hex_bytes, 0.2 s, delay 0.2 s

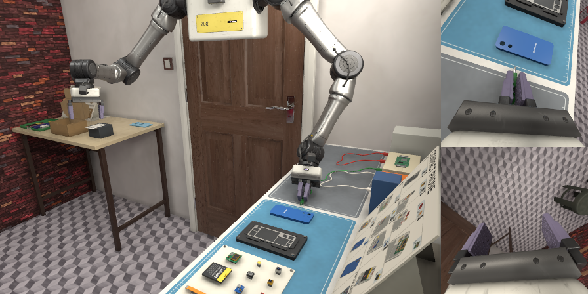R -522 244 1181, -4 98 -17, -86 -12 -50, 94. L 252 498 945, -31 62 -72, -92 0 39, 9. Base. Camera 523, -1 32 95, 100 5 0

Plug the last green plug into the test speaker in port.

80080080080080080000096F7AF6E8960817700FFF800800800
